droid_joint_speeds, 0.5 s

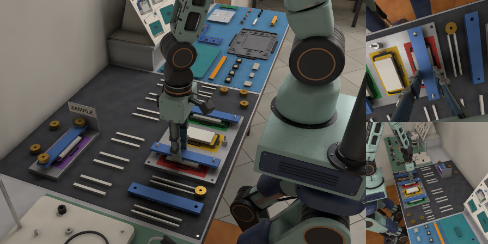R joints -4 22 17 143 -22 18 39, 304 97 834, 0 0 -100, -2 100 0, 29. Torso joints 341. Base. Camera 22 748 1477, 30 -73 -62, -92 -38 0

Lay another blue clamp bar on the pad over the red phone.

[-0.01, 0.01, -0.01, 0.00, -0.01, -0.01, 0.01, 0.71, 0.000, 0.000, 0.000, 0.000]
